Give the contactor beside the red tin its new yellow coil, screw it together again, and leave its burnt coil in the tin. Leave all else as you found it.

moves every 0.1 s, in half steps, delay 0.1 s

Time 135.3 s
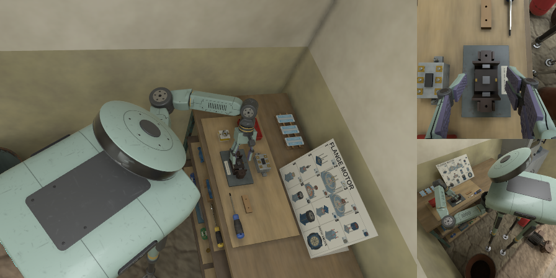C556 R594807427509590458402500478066e501773465

R501570502
R501564502497500499500
R498536501e491514499
R498514501
hold
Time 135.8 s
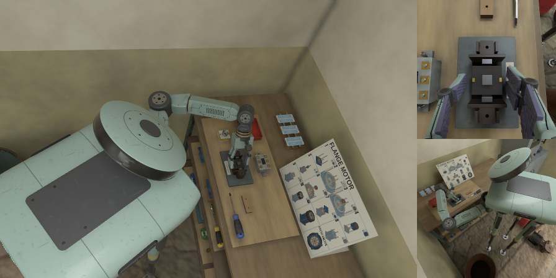C556 R594819428510590457402500478066e500779465

hold
R500500500500500500476
hold
hold
hold
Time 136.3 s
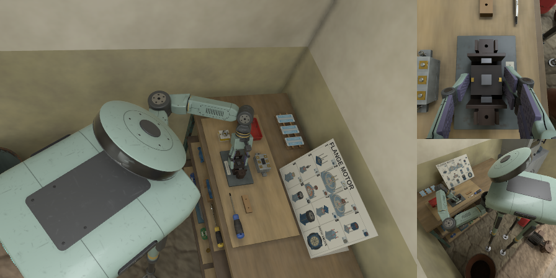C556 R594819428510590457402500478054e499779465

hold
hold
hold
R500500500500500500492
hold
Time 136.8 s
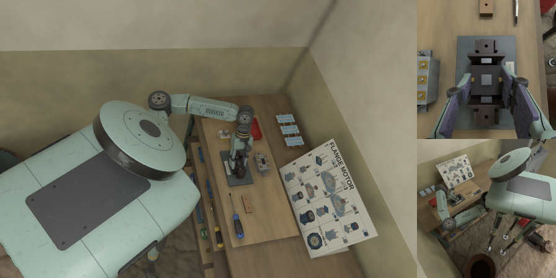C556 R594819428510590457402500478047e499779465

hold
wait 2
R500490500
R500480500
R500468500
R500460500
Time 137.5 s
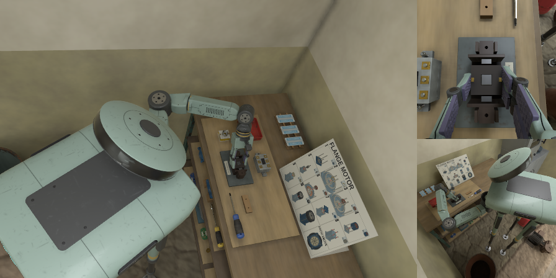C556 R594817428510590457402500478047e500778465

R500452500
R503456507
R516474543
R530496581500502500500
R536506600
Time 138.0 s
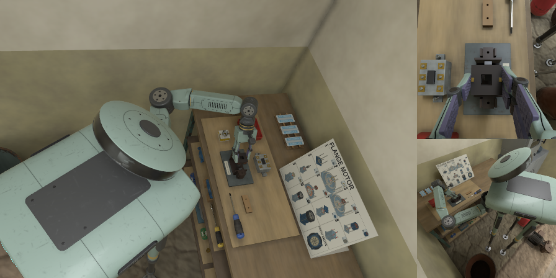C556 R595807431510590457402500478047e502773465

R535508603502502499500
R534506601502502499500
R537506604502502499500
R537508604503502501500
R537508602503502501500
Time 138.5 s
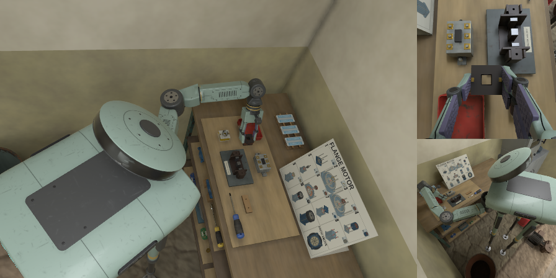C556 R605808459509589456402500481047e514773465

R537508602502502499500
R534506596502502499500
R522504562
hold
R500500504
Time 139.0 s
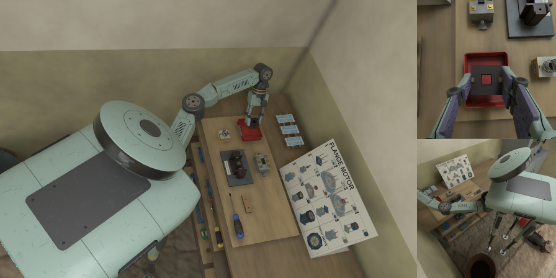C556 R613810483508589455402500483047e535771460

R498500501502500499500
hold
R502500499
hold
R501502493500498500500
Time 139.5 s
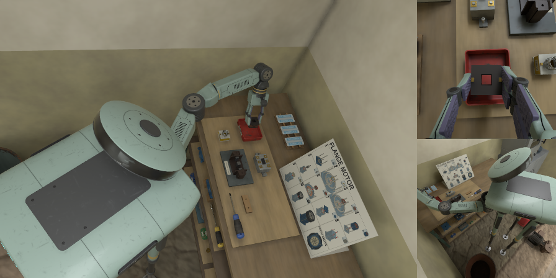C556 R613810483508590457402500483047e535770460

R499506487500496500500
R500532489
R498558496
R500562500
R500540500
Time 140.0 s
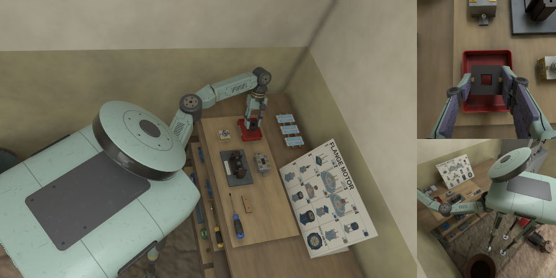C556 R614815481508590457402500481047e532775461

R500520500
hold
hold
R500500500500500500510
R500500500500500500509
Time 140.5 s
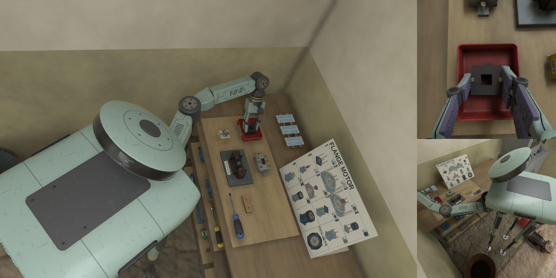C556 R614823481509590457402500481047e531777462

hold
hold
hold
hold
R500480500
R500460500
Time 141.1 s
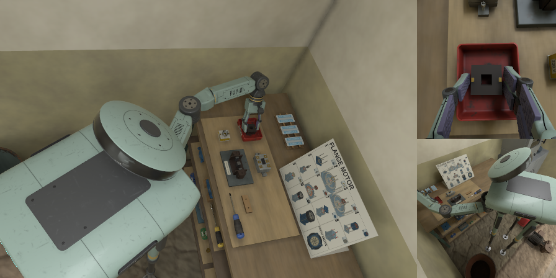C556 R614823481509590457402500481056e531777462

R500440500
R492438497500500500510
R456460484500498500500
R417488468
R397504461500498500500
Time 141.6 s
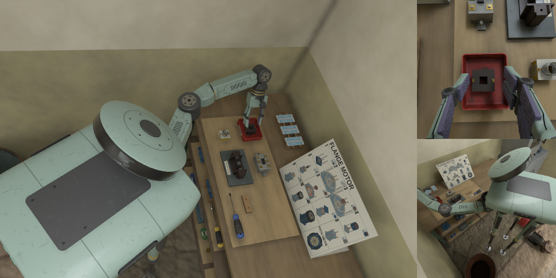C556 R610810480509590457402500480060e527772463

R393506458498498501500
R397504461498498501500e380510499
R402504463e392494491
R437504475e433490491
hold
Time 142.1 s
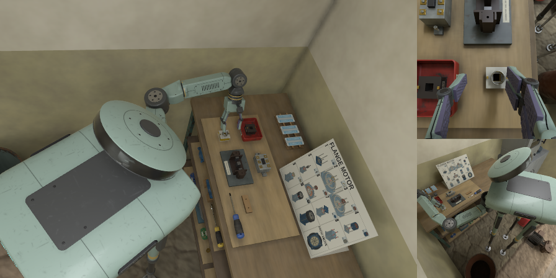C556 R583811469510590459402501478066e493774464

hold
R500502500498500501500
R498506501
R498538501
R500568500
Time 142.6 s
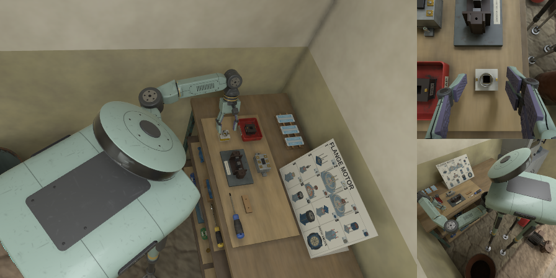C556 R580812468510590457402500478066e490774464

R499560498
R500536500
R500514500
R500504500
hold
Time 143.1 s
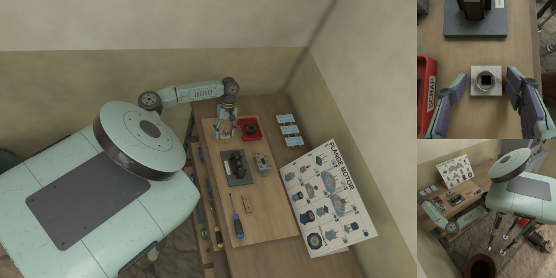C556 R580824468510590457402500478066e489780464

R500500500500500500476
hold
hold
hold
hold
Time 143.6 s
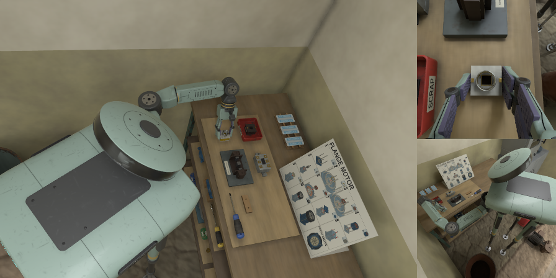C556 R580824468510590457402500478048e489780464

hold
hold
R500500500500500500492
hold
hold
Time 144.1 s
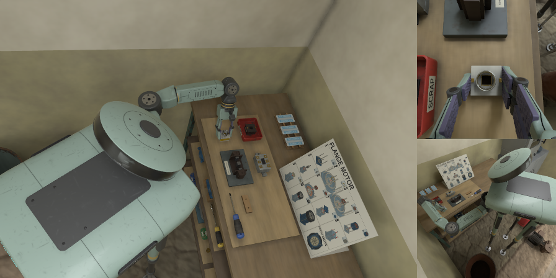C556 R580824468510590457402500478047e489780464

hold
hold
R500492500
R500482500
R500460500
R502444495
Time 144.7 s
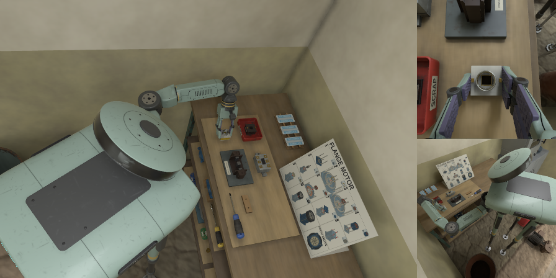C556 R580821468510590457402500478047e489779464

R511438465
R521440432
R534460416
R539482414
R541498411
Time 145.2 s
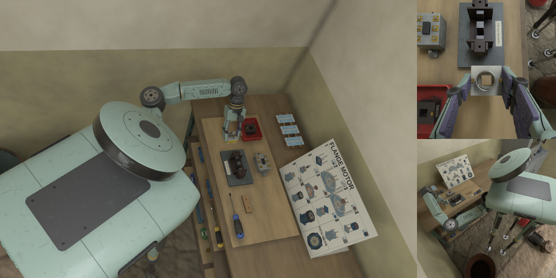C556 R584808456509590458402500478047e492772464

R538502401
R531502400e527488502
R525504405
R513504443
R504502483
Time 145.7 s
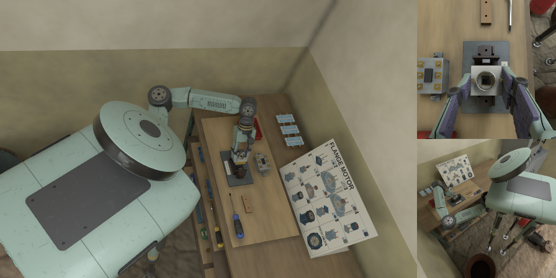C556 R594808428509590458402500479047e499770465

hold
hold
R500498500
hold
R500506500
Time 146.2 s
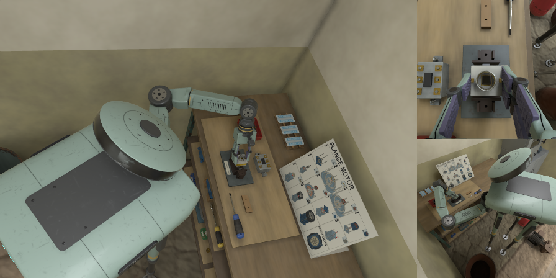C556 R594808427510590457402500478047e500770465

R502516499500498500500
R502520499
R500520500
R500516500
hold
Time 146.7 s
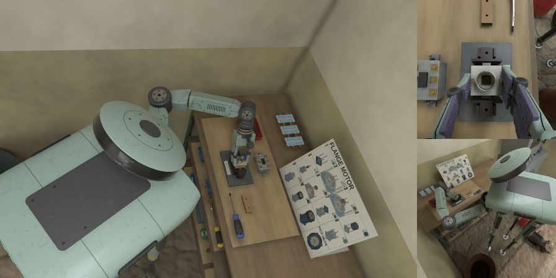C556 R594812427510590457403500478047e500772465

hold
hold
R500514500
R500528500
R500532500
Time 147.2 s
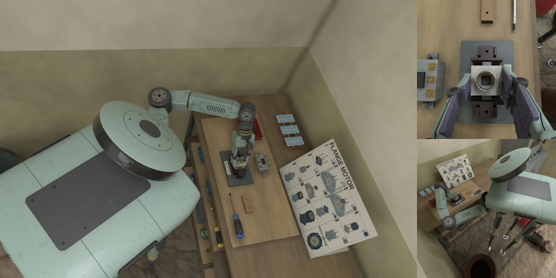C556 R594815427510590457403500477047e500773465

R500526500
R500514500
hold
hold
R500500500500500500510
R500500500500500500509
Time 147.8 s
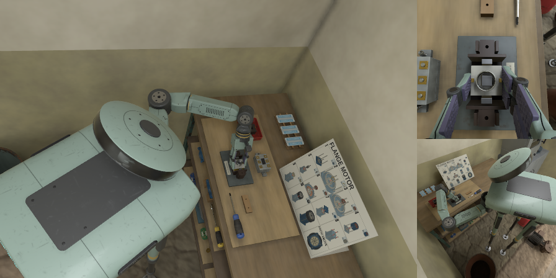C556 R594819427510590457403500477047e499776465

hold
hold
hold
hold
R500482500
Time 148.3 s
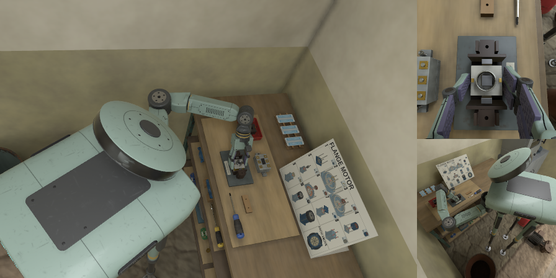C556 R594819427510590457403500477056e499776465

R500460500
R500442500
R505438502500500500520
R538464508496500500500
R573500514491500499500
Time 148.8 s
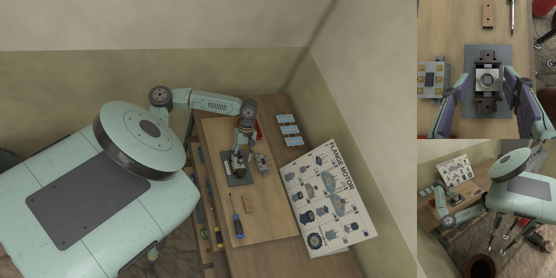C556 R596807428510590457403500477059e500770465

R595518518488500498500
R595520518490500496500
R595518518490500496500
R588518517492500497500
R557514511495500498500
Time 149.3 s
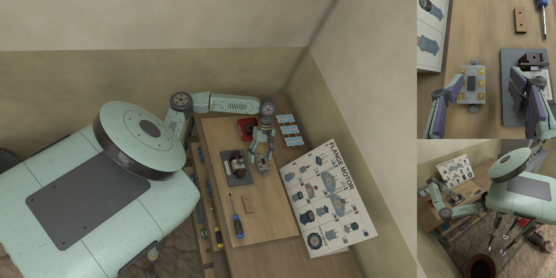C556 R618810432511585449402500478076e522775464

hold
hold
hold
R501534502502498499500
R502564504
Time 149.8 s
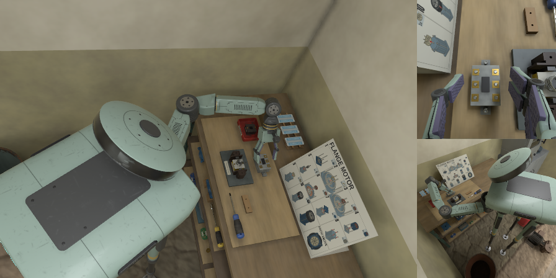C556 R625813433512584447402500478076e528776462

R501560502
R500534500
R500514500
R500504500
hold
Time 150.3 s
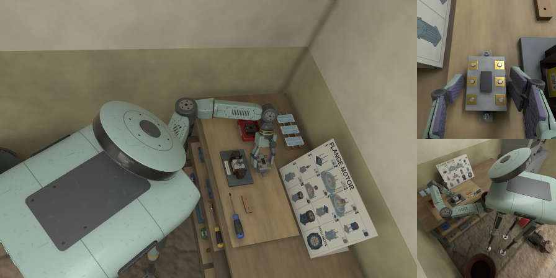C556 R625823434512584447403500477076e527782463

R500500500500500500472
hold
hold
hold
hold
hold
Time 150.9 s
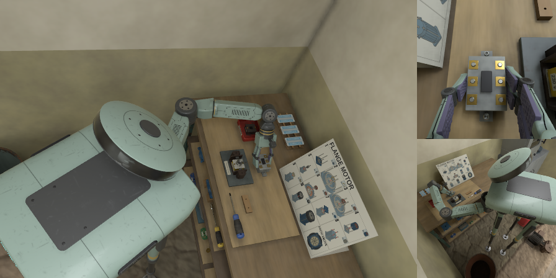C556 R625823434512584447403500477058e527782463

hold
hold
hold
hold
R500490500
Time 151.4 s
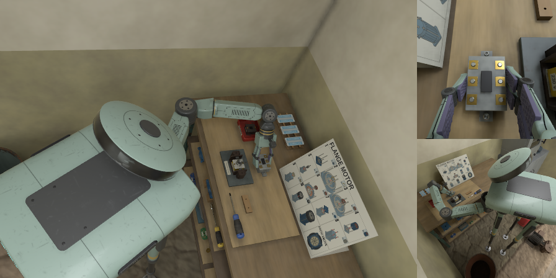C556 R625823434512584447403500477058e527782463

R500476500
R500450500
R495430498
R470424491e474458505
R442434486e447462509
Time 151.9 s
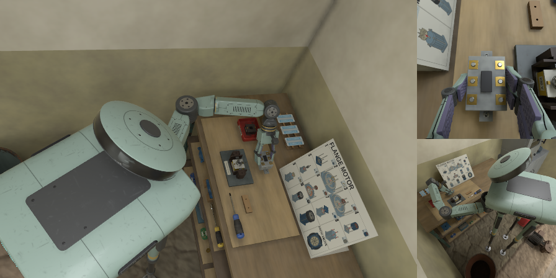C556 R625814434512584447403500477058e528777463

R416460481
R402486479
R395500477
R399504478
R437502485
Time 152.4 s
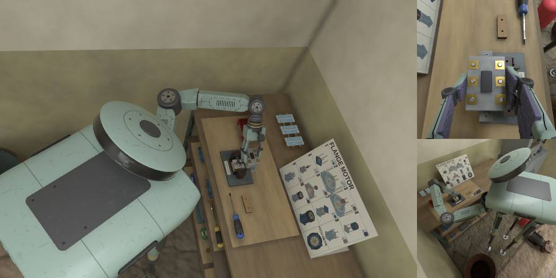C556 R605805429513584448403501477058e506773465

hold
hold
R500500500
R498500501
R499506503
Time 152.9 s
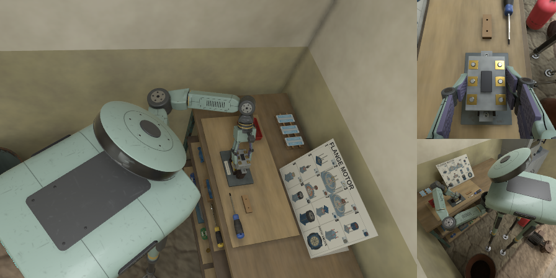C556 R594806427512584447403500477058e499775465

R499510503
R499512503
R501512502
R500512500
R500510500
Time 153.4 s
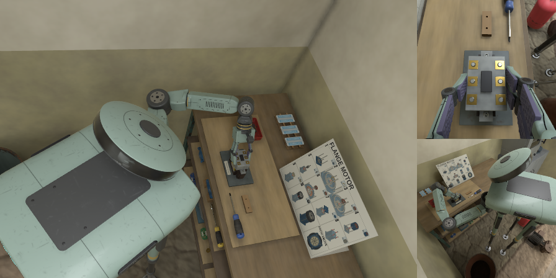C556 R594808427512584447403500477058e498776465

R500510500
R500508500
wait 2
R500504500
R500506500
R500508500
hold
